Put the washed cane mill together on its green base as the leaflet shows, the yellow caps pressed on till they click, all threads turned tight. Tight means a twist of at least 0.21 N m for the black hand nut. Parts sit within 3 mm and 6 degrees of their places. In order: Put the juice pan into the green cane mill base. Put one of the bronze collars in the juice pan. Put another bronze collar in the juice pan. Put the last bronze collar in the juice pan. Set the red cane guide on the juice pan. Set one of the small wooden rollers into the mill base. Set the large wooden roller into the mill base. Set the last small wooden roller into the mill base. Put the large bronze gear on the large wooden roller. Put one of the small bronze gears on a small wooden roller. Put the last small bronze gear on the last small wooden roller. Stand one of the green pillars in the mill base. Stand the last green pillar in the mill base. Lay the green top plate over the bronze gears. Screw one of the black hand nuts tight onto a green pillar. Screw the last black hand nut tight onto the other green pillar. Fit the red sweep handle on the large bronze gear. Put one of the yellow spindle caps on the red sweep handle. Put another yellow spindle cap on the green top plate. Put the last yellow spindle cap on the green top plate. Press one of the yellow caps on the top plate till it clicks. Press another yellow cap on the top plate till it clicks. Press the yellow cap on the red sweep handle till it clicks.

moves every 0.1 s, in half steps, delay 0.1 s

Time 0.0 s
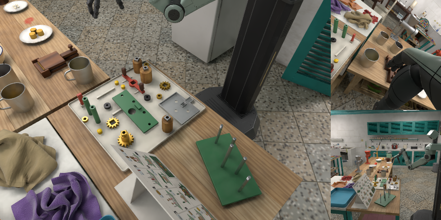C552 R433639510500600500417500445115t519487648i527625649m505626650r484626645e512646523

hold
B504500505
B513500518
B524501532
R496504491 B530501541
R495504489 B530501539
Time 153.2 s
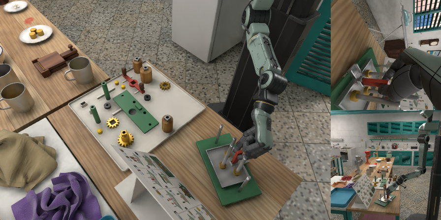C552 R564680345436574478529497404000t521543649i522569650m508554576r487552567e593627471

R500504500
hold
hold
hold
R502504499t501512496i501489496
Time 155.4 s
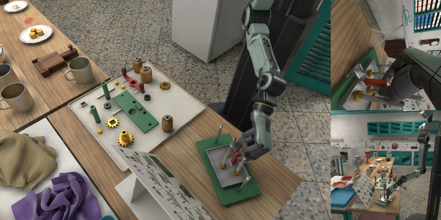C552 R564681346436574478529497404004t520540649i521572650m508554576r487552567e593627472

R500426500t500498500i500502500m500496507r500499506
R500434500m500498507r500499506
R499448498m500500506r500498505
R499472498r500498505
hold
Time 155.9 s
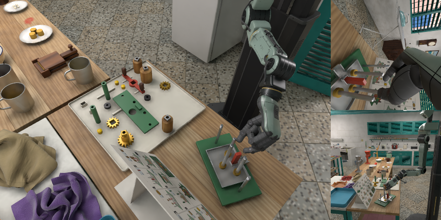C552 R564663346437574478529497404010t519536649i521577650m508552586r487550577e593627472

R500500500
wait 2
Rm499500501
hold
Rt500495501i500507501m499500505
Rt500480503i501521503m499506526
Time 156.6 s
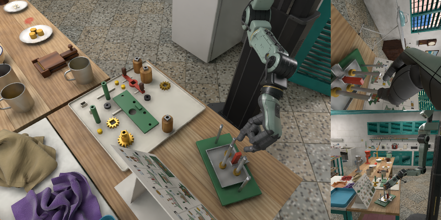C552 R564662345436574478529497404010t519536649i521577650m508552589r487548579e593627471

Rt500465502i504536502m499534552
Rt501463499i508539498m500563553
Rt500469496i507527496m501561533
Ri506513497m502543509
Rm501519500
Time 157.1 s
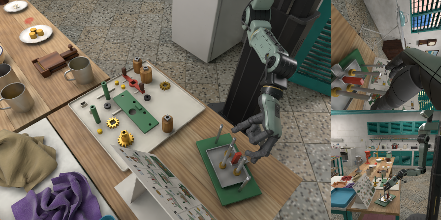C552 R564662345436574478529497404098t520496650i528619651m507606650r487548579e593627471

Ri502503499
hold
hold
hold
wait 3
R495470503t500505501i500497501m500499500
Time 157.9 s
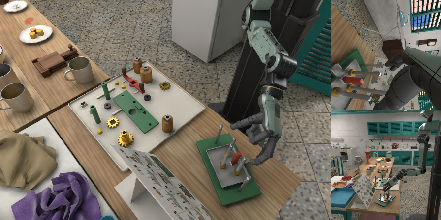C552 R564662345436574478529497404115t519487647i531625649m508625650r487548579e593627471

R484442515501502497500t500508501i500493501m500496500
R453448545502508492500t500511501i500490501m500492500
R421470573504516488500t500511500i500489500m500490500
R409486583505518485500t500511500i500490499m500489500
R411494584505518485500t500511500i500490500m500489500
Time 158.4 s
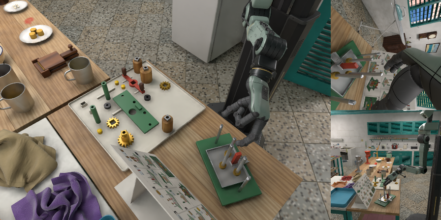C552 R552652357441579484522497402095t520500649i531613650m508616650r487548579e594627475

R417498578503516486500t500511500i500490500m500489500
R421498573504516488500t500511500i500490500m500489500
R423500572504516488500t500511500i500489500m500489500
R424502573502516489500t500509500i500490500m500489500
R425502575502516489500t500503500i500495500m500495500
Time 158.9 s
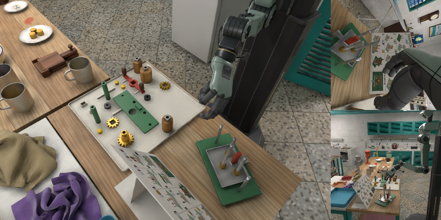C552 R530652378451587493508497400062t519517649i531597650m508599650r487548579e599626479

R428504576502516489500t500502500i500496500m500495500
R428508576501516487500t500499500i500499500m500499500
R430510576503516486500t500499500
R431512581503514486500t500499500
R430514584501514487500t500505500i500497500m500497500r500500499
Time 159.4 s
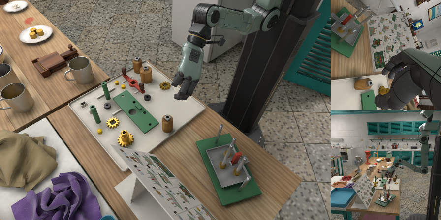C552 R511654400461592500493497400055t520519649i531592650m508594650r487548579e601627474

R431516588501516487500t500501500i500499500m500499500r500500501
R430520593501518487500t500503500i500499500m500499500r500500501
R428524599500518486500t500499500i500501500r500500501
R430528605499518484500i500501500
R429532611499518484500
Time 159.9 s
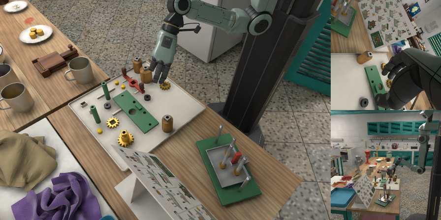C552 R493659426475597503479497402052t520521649i531591650m508592650r487548580e592627469

R431536614499518484500
R434538615499518484500
R435538616499518484500
R435538614497518485500
R438536610497518485500
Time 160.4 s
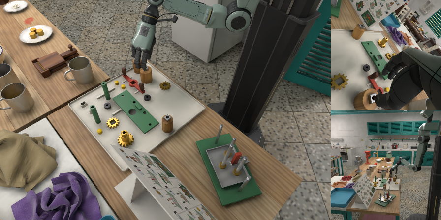C552 R476669457491600502463499407053t519520649i531591650m508592650r487548580e573625471

R444532598498516487500
R459524572499512491500
R475516545499508496500
R489506519
hold
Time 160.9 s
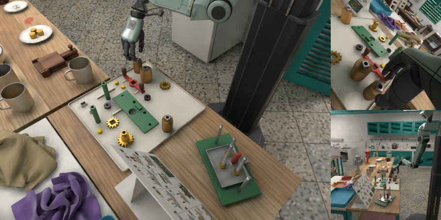C552 R465676477500600499453499412053t519520649i531591650m508592650r487548580e557620480

hold
R502500499502500499500
R500502500
R499516498
R499536496500498500500
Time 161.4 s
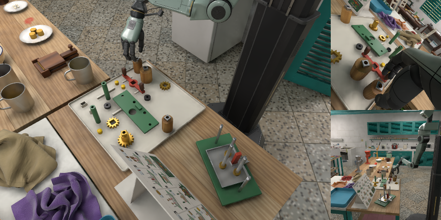C552 R465677477500600500453500412053t519520649i531591650m508592650r487548580e556620480

R501546494
R501544497t500501500i500499500
R500530500t500504500i500496500m501496500
R500516500t500505500i500495500m501495500
R500508500t500505500i500495500
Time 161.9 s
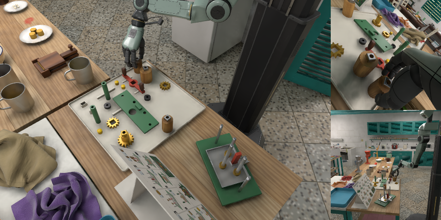C552 R465687476501600500453501411049t520522649i531589650m508590650r487548580e555619480

Rt500504500i500495500m500495500
Rt500504500i500496500m500495500
Rt500501500i500499500m500499500
Rt500509498i500497499m499498499r500500497
Rt501516496i499493498m499495497r500500496
Rt501519496i499491498m499492497
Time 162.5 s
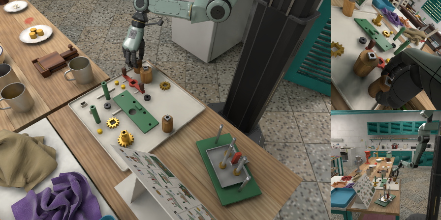C552 R465688476501600500453501412041t520526649i531585650m508586650r487548580e555619480

Rt502518496i499489498m500490497r500500496
R500480500
R500456500r500500497
R500434500r500501497
R502418499
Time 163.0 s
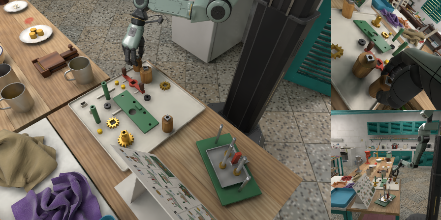C552 R465683476500600500453500412038t520528648i531583650m508585649r487548574e556620480

R516418480500504500500t501518496r500501497
R536430453500508500500
R552442430499512498500r500501497
R566452414499516498500
R574462404499518498500
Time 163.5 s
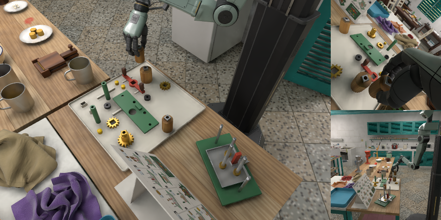C552 R471663468500600501448500414038t519528648i531583650m508585649r487550570e564623476

R576464400499518498500t502518496r500501499
R578462399500518500500
R579464401498518501500
R575468403497518499500
R568472413497516499500
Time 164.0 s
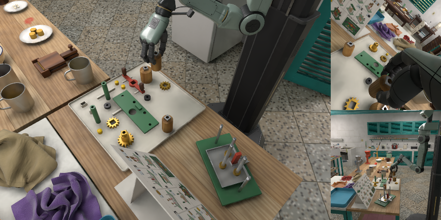C552 R492653440500600501434501425038t519528648i531583650m508585649r487551568e588627469

R560476420497514499500
R556482425499514498500
R552486430499512498500
R550488434497512499500
R550488434497512499500
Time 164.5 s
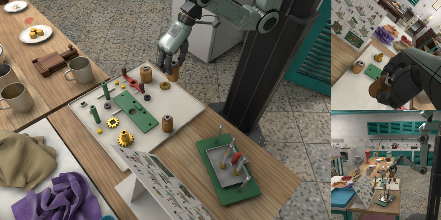C552 R509647418500600501424501435038t519528648i531583650m508585649r487551568e600627472

R550488434499512498500
R550492434499512498500
R550494434498512501500
R552494433500512500500
R553496435499512498500
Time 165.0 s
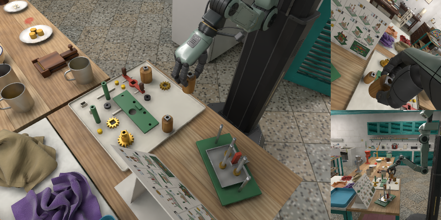C552 R523644400500600501416500445038t519528648i531583650m508585649r487551568e599627475

R552496433499512498500
R554498429499512498500
R558500424499514498500
R562502419499514498500
R568502410499516498500
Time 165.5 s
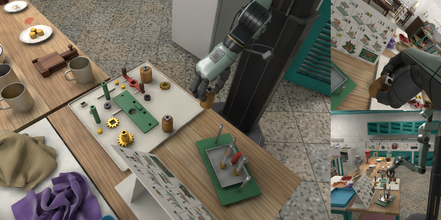C552 R538644381500600500410500456038t519528648i531583650m508585649r487551568e592627468

R574502404500518500500
R575508403500518500500
R568514413499516498500
R540528448
R512538485499502498500
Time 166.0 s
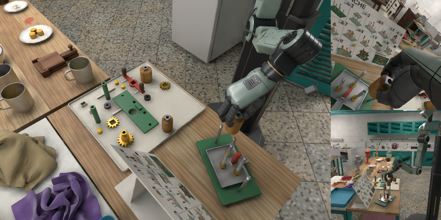C552 R558646356499600500404500472038t519528648i531583650m508585649r487551568e591625446

R499526503
hold
R498500501
hold
R500500500
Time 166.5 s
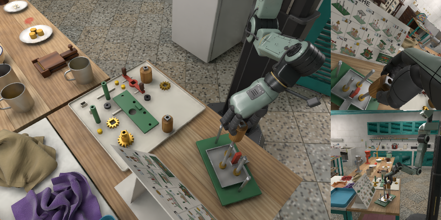C552 R559652354500600500404500473038t520528648i531583650m508585649r487551568e592625446

hold
hold
R499496503
hold
hold
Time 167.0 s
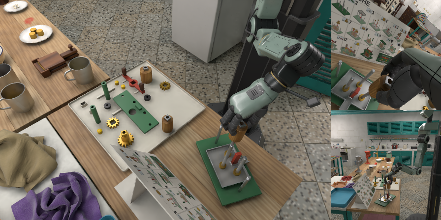C552 R559651354500600500404500473038t520528648i531583650m508585649r487551568e591625447

hold
R498500501
R498502501
R500506500499502498500
R500508500t503518496i498490497m500492498
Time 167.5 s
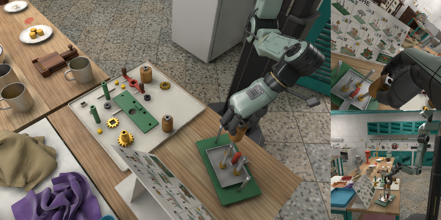C552 R559652354500600500404500473038t520528648i531583650m508585649r487551568e591625447

R500510500497500499500
R501510502
R501510502
R500506500
hold
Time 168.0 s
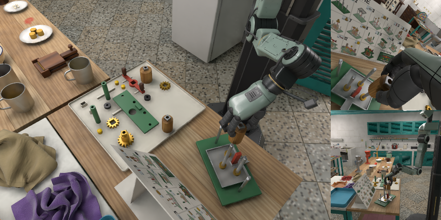C552 R559655354501600499404501473038t520527648i530584650m508585649r487551568e592625448

hold
hold
hold
R500524500
R500552500t501518496
R501570502
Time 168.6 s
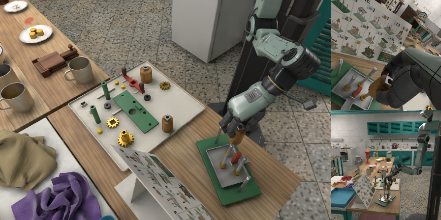C552 R559657354501600499404501473038t520527648i530584650m508585649r487551568e592625449

R501574502
R501574502
R500568500
R501552502
R501532502
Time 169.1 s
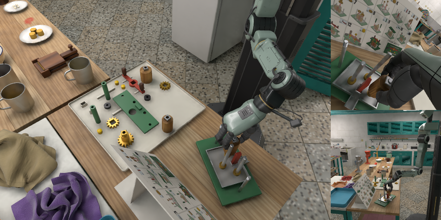C552 R559677354501600499404501473038t520527648i530583650m508585649r487551568e592626452

R500514500
hold
hold
Rt500514497i499492498m500494498
R500498500t500505499i500497499m500498499
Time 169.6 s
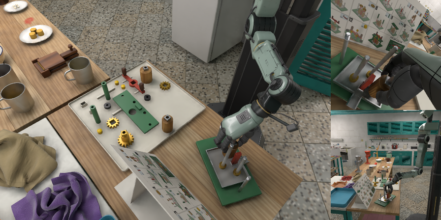C552 R559681354501600499404501473038t520527648i530583650m508585649r487551568e592626453

Rt500499500i500501500m500501500
R500496500
R500476500t500499500i500501500m500501500
R496454505
R480444528t500498500i500502500m500502500
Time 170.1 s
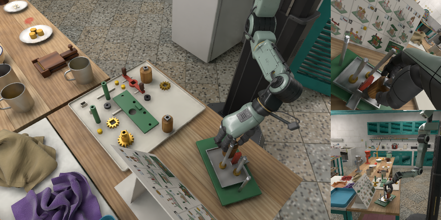C552 R559678354501600498404500473042t520525649i531585650m508586650r487551568e592626453

R460448552t500495500i500506500m500505500r500499502
R441462574500498500500t500492500i500509500m500509500r500499506
R427476593500498500500t500490500i500511500m500510500r500499506
R422482601499498498500r500499507
R423484598498498501500r500499506
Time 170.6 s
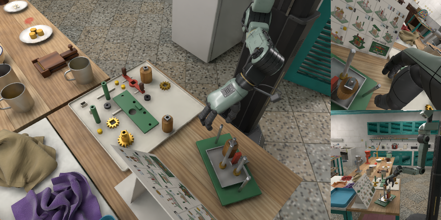C552 R545667372502600498404501472060t520516649i531596650m508596650r487550573e592627466

R428486592499498503500r500499505
R433490584501498502500r500499503
R437494579500498500500
R440496577498498501500
R441498574
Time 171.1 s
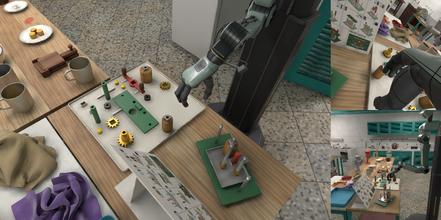C552 R526664396503600496405502469065t520514649i531598650m508598650r487548579e600626479

R443502573501498502500
R443506573501498502500
R443506573
R443508573498500501500
R443512573498498501500
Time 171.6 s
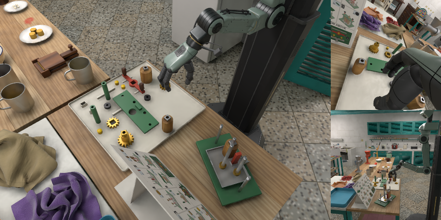C552 R510665416503600495405501467065t520514649i531598650m508598650r487548579e607626478

R441516574501498502500
R439518575501498502500
R439520578
R435524583500498500500
R429526589
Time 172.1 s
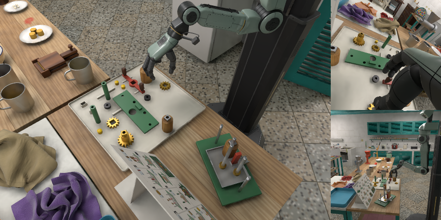C552 R494670437503600494406500465065t520514649i531598650m508598650r487548579e604627471

R429524589501498502500
R435524583501498502500
R450518563
R468512542
R485506521
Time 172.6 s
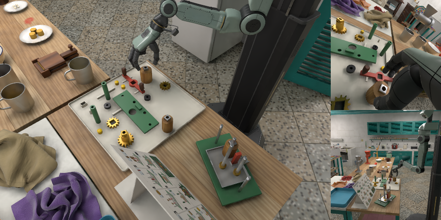C552 R477676458503600493407500464065t520514649i531598650m508598650r487548579e588627469

hold
hold
R501498497500500500500
R499500498
R500502500
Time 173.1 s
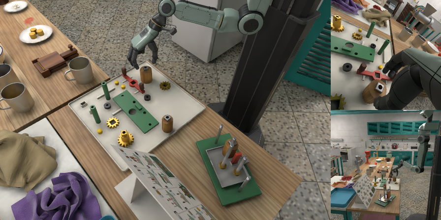C552 R476676460503600494407500464065t520514649i531598650m508598650r487548579e586627469

R500514500
R502528499500498500500
R502536499
R500538500
R500534500
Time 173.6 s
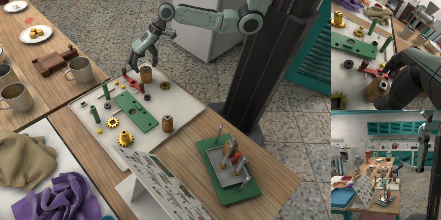C552 R476682460503600494407500463066t520514649i531598650m508598650r487548579e586627470

R500528500t500502500i500498500m500499500
R502518499t500506500i500495500m500495500
R502512499
R500506500t500505500i500495500m500495500
R500504500t500504500i500495500m500495500
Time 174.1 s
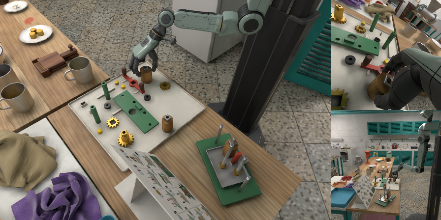C552 R476688460503600493407500463056t520518649i531594650m508594650r487548579e586627469

Rt500499500i500499500m500499500
Rt500505500i500499500m500499500
R500500500t501514498i499495500m500495499r500500497
Rt501523496i499490499m499491498r500500496
Rm499490497
R500496500t501523496i499487498m499487497r500500497
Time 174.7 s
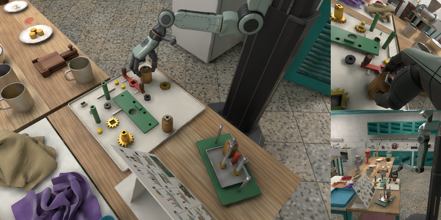C552 R476689460503600494407500463050t520522648i530591650m508591650r487548576e586627469

R502474496500498500500m500487497r500500497
R507448486500494500500r500500497
R532440450500482500500r500501497
R558448412500470500500r500501497
R567456394500464500500
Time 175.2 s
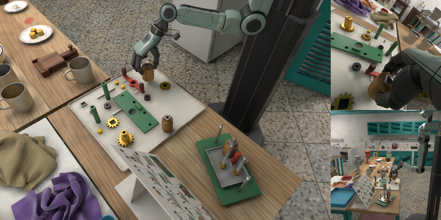C552 R481679452503600494411500454050t519521649i531590650m508590650r487549572e588627469

R569458390499462498500r500501497
R568458392499460498500
R568458392499460498500
R568458392497460499500t503524495r500502498
R571458392497462499500
